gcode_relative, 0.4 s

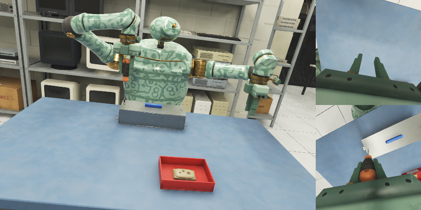R 424 -144 234, 1 1 -100, 17 99 1, 31. L 520 399 150, -1 0 -100, 100 -1 -1, 36. Base. Camera 1376 -26 463, -93 4 -36, 0 99 12

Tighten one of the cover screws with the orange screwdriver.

T1 G91 G1 X0.0 Y0.4 Z-7.4 A0.0 B0.0 C1.2 S0.2
